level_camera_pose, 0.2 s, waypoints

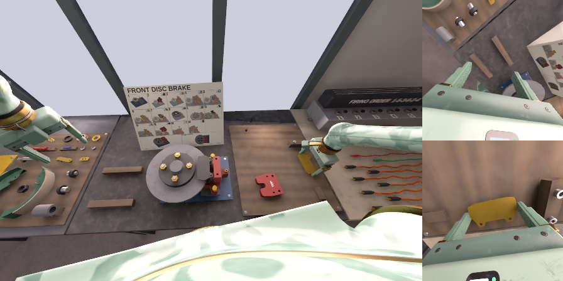R 447 584 297, -1 100 -1, -12 0 99, 103. L -439 356 227, 0 100 0, 72 0 69, 89. Base. Head -12 54. Camera 601, 0 81 59, 100 0 0
R612646324499600499488500599103 L390589307500600500572500569089 B500500500 E500500

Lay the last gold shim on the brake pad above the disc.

R608643324499600499488500599099
